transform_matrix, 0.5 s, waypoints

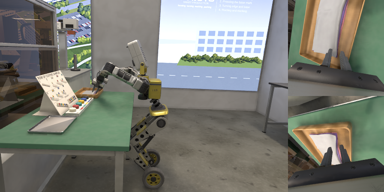R 498 -274 56, 40 29 -87, -91 -1 -42, 25. L 496 -67 56, 41 -29 -86, -90 -1 -43, 25. Base. Camera 101 1837 460, -4 -97 -22, -100 3 5
right matrix: 0.130 -0.906 0.403 0.498 -0.956 -0.006 0.295 -0.274 -0.264 -0.423 -0.867 0.056; gripper: 0.025
left matrix: -0.117 -0.904 0.411 0.496 -0.957 -0.009 -0.291 -0.067 0.267 -0.427 -0.864 0.056; gripper: 0.025
base: 0.000 0.000 0.000

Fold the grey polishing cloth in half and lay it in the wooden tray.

right matrix: 0.087 -0.960 0.267 0.438 -0.955 -0.005 0.296 -0.272 -0.283 -0.280 -0.917 0.126; gripper: 0.086
left matrix: -0.075 -0.958 0.278 0.436 -0.957 -0.010 -0.291 -0.066 0.282 -0.288 -0.915 0.126; gripper: 0.086
